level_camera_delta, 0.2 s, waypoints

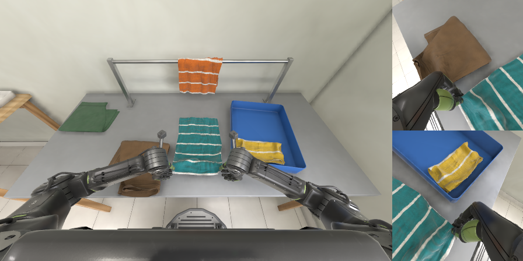R 123 591 238, -50 84 19, 86 49 10, 0, tips 16 40 125, 21 51 126, 5 49 126, -13 47 121, -28 49 109. L -114 590 240, 50 85 18, 87 -49 -12, 0, tips 14 -41 125, 21 -50 125, 4 -49 124, -13 -47 122, -28 -49 109. Base. Head 0 52. Camera 651, 0 79 61, 100 0 0

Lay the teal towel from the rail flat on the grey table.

R500512493499500500500t502522490i499486494m500492496r500501500l500501500 L500512493499500500500t504476490i498515495m500504498r500500500l500500500 B500500500
